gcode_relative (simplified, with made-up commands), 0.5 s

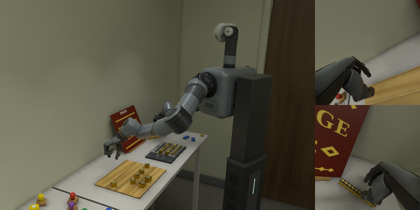R 673 -44 870, 3 -1 -100, 98 -17 3, 24, tips 17 27 124, 25 67 125, 6 67 125, -13 41 67. L 366 530 934, 3 1 -100, -79 -61 -4, 16, tips 16 -24 123, 25 -68 125, 6 -44 75, -13 -40 66. Base. Camera -854 1256 1613, 73 -62 -27, -64 -77 2

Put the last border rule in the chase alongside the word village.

T1 G91 G1 X-1.5 Y1.4 Z-33.7
T2 G91 G1 X0.0 Y0.0 Z0.0 A0.0 B0.0 C0.0 S16.0
